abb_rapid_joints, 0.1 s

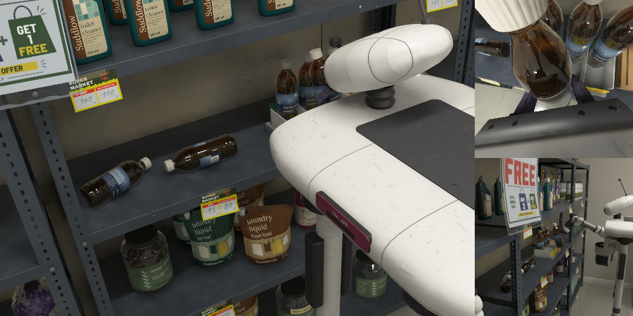R joints 100 98 -57 115 -71 76 -1, 653 -213 1170, 62 19 -76, 38 -92 7, 60. Torso joints 625. Base. Camera -525 587 1881, 77 -33 -54, -44 -89 -10
MoveAbsJ [99.6,97.9,-56.8,115.5,-70.8,75.5,-0.6], vmax, fine, tool0;
g_MoveTo 60.0;
Set_torso [624.7];
Set_base [0.0,0.0,0.0];

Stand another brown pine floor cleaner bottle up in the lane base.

MoveAbsJ [103.8,96.6,-57.7,119.9,-79.3,66.7,12.8], vmax, fine, tool0;
g_MoveTo 50.5;
Set_base [0.1,-0.2,0.0];
